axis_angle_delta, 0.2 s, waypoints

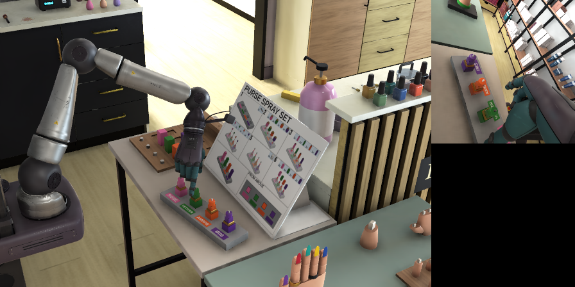R 471 -136 112, 0 0 -100, -60 -80 0, 72, tips 16 -12 123, 16 106 124, 7 43 74, -10 40 66, -22 39 60. Base. Camera -84 -1344 1033, 39 76 -51, 89 -45 1

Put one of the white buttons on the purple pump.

position: 0.1 0.6 0.4; rotation: -0.01 0.02 1.00 4.0; gripper: 6.4; thumb: -0.1 0.8 0.1; index: -0.1 -0.8 0.2; middle: 0.0 0.0 0.0; ring: 0.0 0.0 0.0; little: 0.0 0.0 0.0
base: 0.0 0.0 0.0
